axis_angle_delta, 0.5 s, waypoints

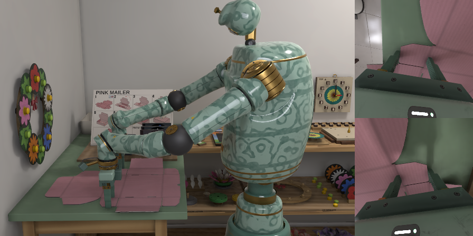R 556 -152 13, 0 3 -100, 0 -100 -3, 69. L 553 145 13, 0 -3 -100, 1 -100 3, 70. Base. Camera 316 1429 600, 0 -97 -22, -100 0 -1

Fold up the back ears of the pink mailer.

right position: 0.0 0.6 -1.1; rotation: 0.39 0.92 0.00 0.6; gripper: 6.4
left position: -0.1 -1.0 0.0; rotation: 1.00 0.01 -0.04 11.9; gripper: 6.5
base: 0.0 0.0 0.0
